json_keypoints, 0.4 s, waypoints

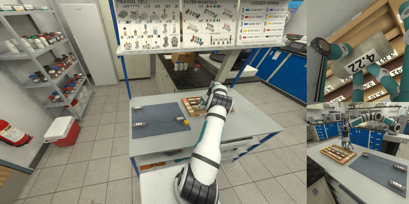R 632 -450 952, 5 1 -100, 100 -3 5, 31, tips 0 -28 146, 89 -29 145, 12 18 145, -13 18 145, -95 -31 143. Base. Camera 25 168 1664, 72 -14 -68, -18 -98 0
{"arm": {"points": [626.0, -451.5, 1072.3, 606.4, -449.6, 951.2, 657.7, -451.1, 953.7], "thumb": [0.0, -27.7, 146.1], "index": [88.9, -28.9, 145.1], "middle": [12.5, 17.6, 145.3], "ring": [-12.5, 17.6, 145.2], "little": [-95.3, -30.7, 143.0]}, "base": [0.0, 0.0, 0.000]}

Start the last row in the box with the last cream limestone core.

{"arm": {"points": [628.4, -465.7, 1069.5, 616.4, -464.8, 948.7, 653.2, -465.9, 950.7], "thumb": [0.0, -3.2, 132.8], "index": [89.0, -29.0, 145.0], "middle": [11.5, -1.4, 137.3], "ring": [-11.5, -0.4, 137.2], "little": [-100.5, -32.6, 139.5]}, "base": [0.0, -0.1, 0.000]}
